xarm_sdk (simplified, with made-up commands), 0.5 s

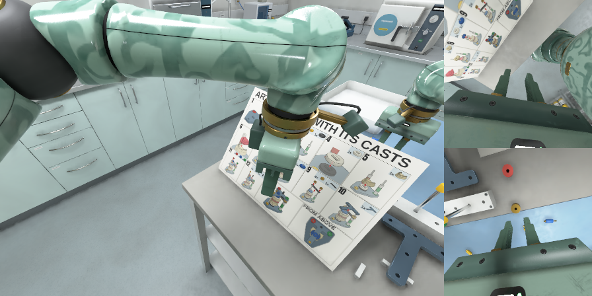R 546 -476 135, 0 0 -100, 76 65 0, 25. L 354 -87 240, 0 0 -100, -93 36 0, 32. Base. Head 0 42. Camera 138 0 514, 74 0 -67, 0 -100 0
right.set_servo_cartesian([545.5, -476.2, 134.9, 179.9, 0.2, 130.3])
right.set_gripper_position(194)
left.set_servo_cartesian([353.8, -87.1, 240.4, 179.9, 0.0, -111.3])
left.set_gripper_position(247)
base.move(0.0, 0.0, 0.0)
head.move(0.0, 42.0)

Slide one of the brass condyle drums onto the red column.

right.set_servo_cartesian([544.5, -478.2, 119.6, 180.0, 0.1, 130.3])
right.set_gripper_position(403)
left.set_servo_cartesian([354.3, -87.4, 240.3, 179.9, 0.0, -111.3])
head.move(0.1, 42.1)
